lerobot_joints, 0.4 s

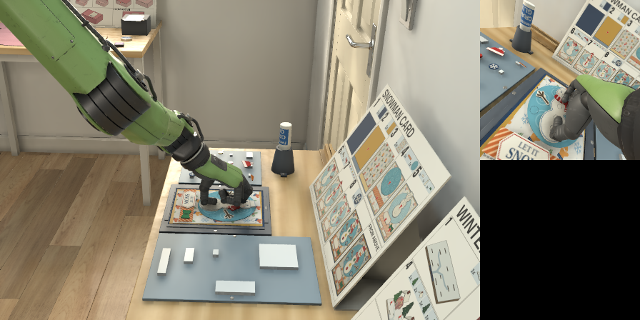R joints -17 40 73 -57 104, 281 -567 6, 8 -2 -100, -2 -100 2, 20, tips 17 22 106, 17 71 107, 6 44 74, -10 40 66. Torso joints 854. Base. Camera -765 -526 645, 89 -6 -45, -6 -100 2
{"j1.pos": -16.6, "j2.pos": 40.0, "j3.pos": 73.3, "j4.pos": -57.2, "j5.pos": 104.1, "grip.pos": 21, "thumb_x.pos": 16.9, "thumb_y.pos": 22.4, "thumb_z.pos": 106.4, "index_x.pos": 16.9, "index_y.pos": 71.1, "index_z.pos": 106.6, "middle_x.pos": 6.2, "middle_y.pos": 43.6, "middle_z.pos": 73.9, "ring_x.pos": -9.9, "ring_y.pos": 40.2, "ring_z.pos": 66.1, "t1.pos": 854.4, "forward.pos": 0.0, "left.pos": 0.0, "turn_left.pos": 0.0}

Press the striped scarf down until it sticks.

{"j1.pos": -15.3, "j2.pos": 39.2, "j3.pos": 71.1, "j4.pos": -56.6, "j5.pos": 102.9, "grip.pos": 21, "thumb_x.pos": 16.8, "thumb_y.pos": 22.3, "thumb_z.pos": 106.4, "index_x.pos": 16.5, "index_y.pos": 71.6, "index_z.pos": 107.5, "middle_x.pos": 6.2, "middle_y.pos": 43.6, "middle_z.pos": 73.9, "ring_x.pos": -9.9, "ring_y.pos": 40.2, "ring_z.pos": 66.2, "t1.pos": 854.0, "forward.pos": 0.0, "left.pos": 0.0, "turn_left.pos": 0.0}
